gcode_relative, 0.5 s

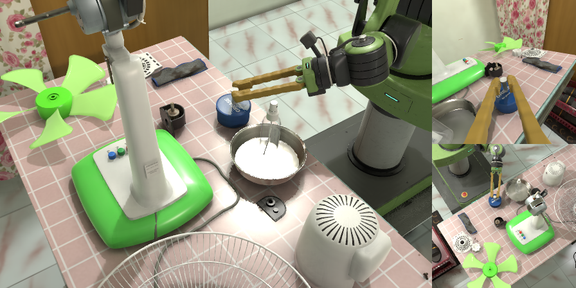R 599 -13 77, 74 -57 -35, -60 -80 4, 14. Camera 1014 554 643, -37 -59 -72, -85 53 0

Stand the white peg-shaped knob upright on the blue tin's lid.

G91 G1 X-0.7 Y-0.1 Z-3.8 A-0.2 B-0.2 C0.0 S40.2
